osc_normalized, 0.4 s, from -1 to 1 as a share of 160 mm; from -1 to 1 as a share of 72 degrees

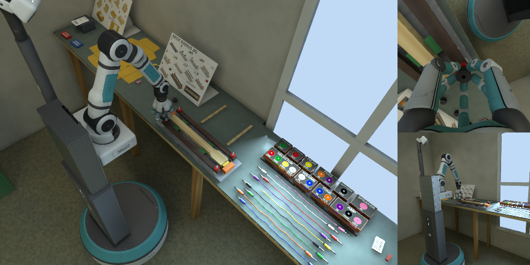R 420 13 90, 0 0 -100, -5 100 0, 30, tips 0 -24 146, 21 -7 146, 14 18 146, -13 18 146, -21 -7 147. Base. Camera -278 -961 1446, 45 43 -78, 73 -69 3

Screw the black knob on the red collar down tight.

[-0.001, -0.001, 0.004, 0.003, -0.004, -0.616, 0.84, 0.000, 0.064, -0.032, -0.082, 0.024, -0.054, -0.050, -0.069, -0.054, 0.049, -0.065, -0.054, 0.086, 0.028, -0.053, 0.000, 0.000, 0.000]
